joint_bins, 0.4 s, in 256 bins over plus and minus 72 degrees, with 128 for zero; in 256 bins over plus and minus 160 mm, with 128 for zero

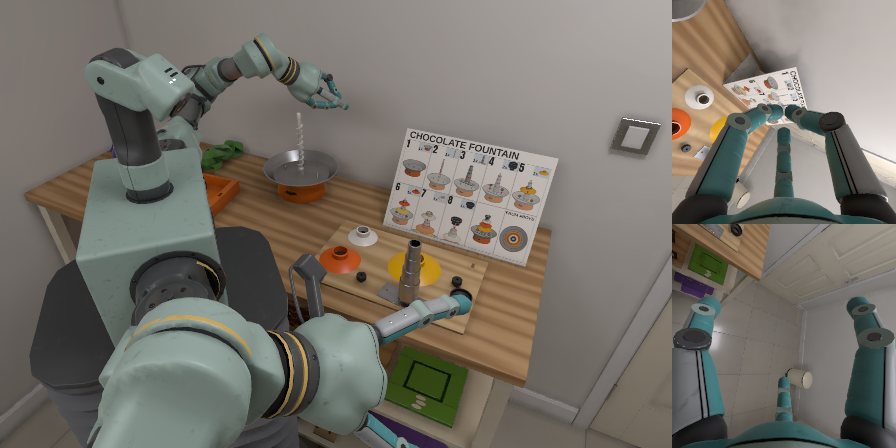R joints 96 116 -36 135 -88 92 -126, 258 -404 447, 80 19 -57, 46 -81 36, 142, tips 0 -82 147, 71 41 147, -71 41 147. L joints 105 79 -67 133 105 -112 -52, 460 411 399, 79 19 -59, 38 60 70, 18, tips 0 10 147, 8 -5 147, -27 -16 151. Torso joints 413. Camera 103 -636 820, 26 76 -59, 95 -32 0

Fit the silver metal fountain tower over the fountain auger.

128 128 128 128 128 128 128 255 128 128 128 128 128 128 128 128 128 125 104 117 135 123 115 162 31 128 128 128 128 128 128 128 128 128 128
